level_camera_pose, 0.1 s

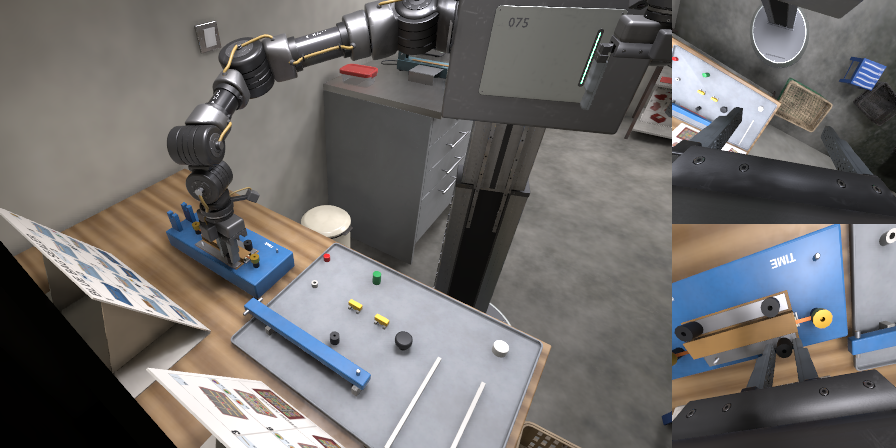R -267 628 657, 0 100 0, 78 0 -63, 26. L 457 249 586, 0 100 0, 96 0 -30, 110. Camera 714, -2 64 77, 100 2 0
R433657414500600500578500437026 L614562396500600500596500470110

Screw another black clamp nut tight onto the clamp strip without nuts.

R433657414500600500599500489026
